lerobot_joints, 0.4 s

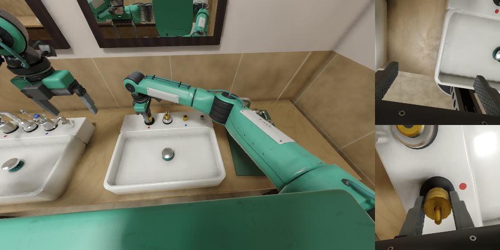R joints 77 -9 -79 62 72 -96 165, 605 171 136, 0 -1 -100, -100 10 0, 35. L joints 102 68 -77 122 -73 108 -123, 446 333 351, 0 0 -100, 0 -100 0, 110. Torso joints 643. Base. Camera 132 -3 629, 63 -5 -77, -8 -100 0
{"right_j1.pos": 76.7, "right_j2.pos": -9.1, "right_j3.pos": -78.6, "right_j4.pos": 62.2, "right_j5.pos": 71.9, "right_j6.pos": -95.8, "right_j7.pos": 164.6, "right_grip.pos": 32, "left_j1.pos": 102.0, "left_j2.pos": 67.9, "left_j3.pos": -77.1, "left_j4.pos": 121.6, "left_j5.pos": -73.2, "left_j6.pos": 108.0, "left_j7.pos": -123.2, "left_grip.pos": 100, "t1.pos": 643.3, "forward.pos": 0.0, "left.pos": 0.0, "turn_left.pos": 0.0}

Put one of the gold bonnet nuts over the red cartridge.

{"right_j1.pos": 76.7, "right_j2.pos": -9.1, "right_j3.pos": -78.6, "right_j4.pos": 62.2, "right_j5.pos": 71.9, "right_j6.pos": -95.8, "right_j7.pos": 164.6, "right_grip.pos": 46, "left_j1.pos": 102.0, "left_j2.pos": 67.9, "left_j3.pos": -77.1, "left_j4.pos": 121.6, "left_j5.pos": -73.2, "left_j6.pos": 108.0, "left_j7.pos": -123.2, "left_grip.pos": 100, "t1.pos": 643.3, "forward.pos": 0.1, "left.pos": 0.1, "turn_left.pos": 0.0}
